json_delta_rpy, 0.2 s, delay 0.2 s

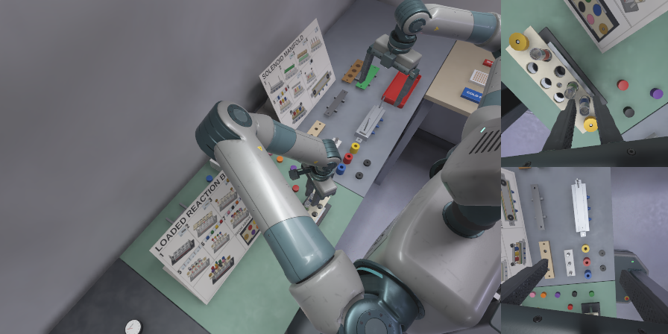R 405 -433 323, 0 0 -100, -100 8 0, 128. L 366 -88 99, 0 -1 -100, 93 -37 0, 30. Base. Camera 153 405 1095, 38 -37 -85, -71 -70 -1

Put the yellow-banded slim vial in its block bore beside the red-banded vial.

{"left": {"position": {"x": 0.1, "y": -0.1, "z": 8.2}}}
